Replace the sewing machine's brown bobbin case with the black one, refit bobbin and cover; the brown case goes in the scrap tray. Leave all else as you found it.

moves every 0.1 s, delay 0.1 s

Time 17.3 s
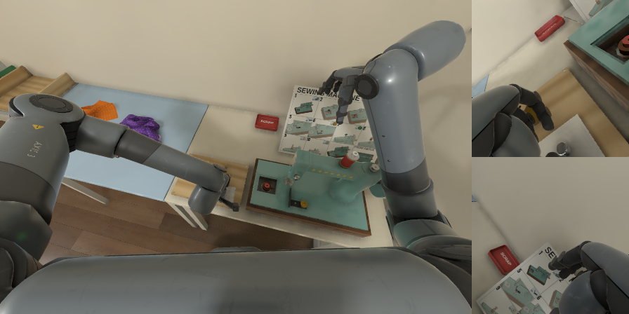C557 R568585348504600503491497600096t517487622i529606623m506607625r482607621e599601269 L487664316500600500482500402015t517476608i526431611m506456574r487460566e414560305

Lt499526516i502472515
Lt500530511i502472509
Lt501525502i502480500
hold
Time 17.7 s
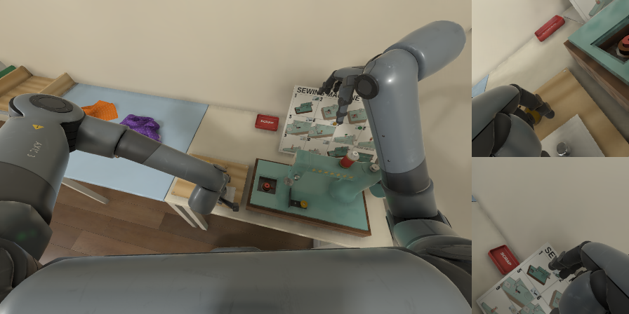C557 R568585348504600503491497600096t517487622i529606623m506607625r482607621e599601269 L487664316500600500482500402063t517507623i529399625m506456574r487460566e414560305

hold
hold
hold
L502497500500501500500t500489502i499510502
L504494501500502500500t499483502i498516502
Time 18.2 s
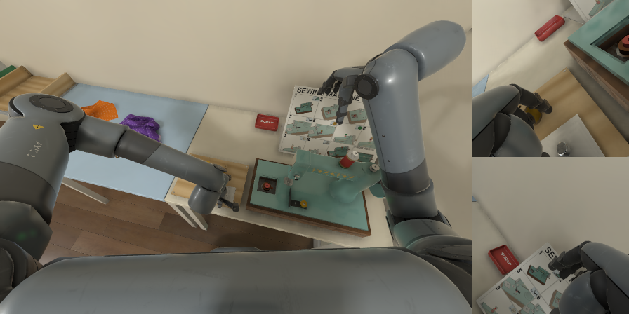C557 R568585348504600503491497600096t517487622i529606623m506607625r482607621e599601269 L487664316500600500481500402066t517510623i529397624m506456574r487460566e414560305

L506491501500503500500t500484501i499515501
L508490501500504500500t500489500i499511500
L510487501500505500500t500490500i499510500
L512486501500506500500t500487500i499511500
